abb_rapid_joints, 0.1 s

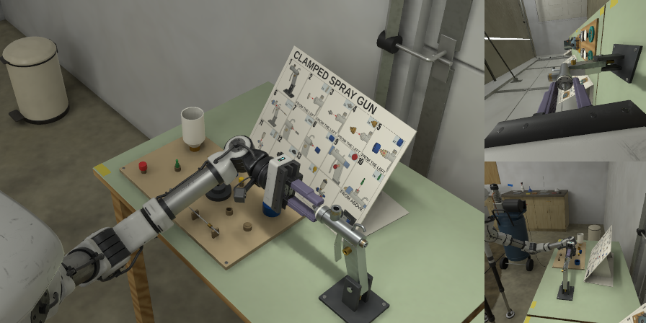R joints -27 50 48 78 -124 -81 -29, 776 -236 167, -26 -97 0, -13 4 -99, 30. Torso joints 632. Base. Camera -17 -603 1030, 63 43 -65, 56 -83 -1
MoveAbsJ [-26.6,49.6,48.4,77.8,-124.0,-80.8,-29.1], vmax, fine, tool0;
g_MoveTo 30.3;
Set_torso [631.8];
Set_base [0.0,0.0,0.0];

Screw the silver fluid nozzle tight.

MoveAbsJ [-28.4,51.5,52.5,77.8,-127.2,-79.0,-56.9], vmax, fine, tool0;
